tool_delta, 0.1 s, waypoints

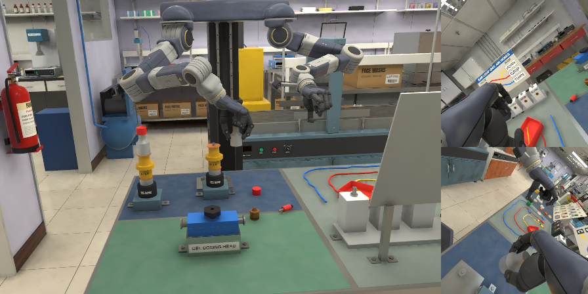R 39 309 1094, 1 100 0, 98 -1 19, 30, tips 15 26 124, 24 71 125, 6 70 125, -10 41 57, -22 41 51. L 303 275 1128, 8 85 -51, -12 52 85, 34, tips 16 -13 109, 15 -81 110, 6 -44 74, -9 -40 66, -21 -39 59. Base. Camera 488, -1 30 95, 100 3 0

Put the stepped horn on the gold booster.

R478455470500500499485t502527491i498486496m500487495r500500500l500501499 L499500500500500500501t500500500i500500500m500500499r500501499l500500499 B500499500
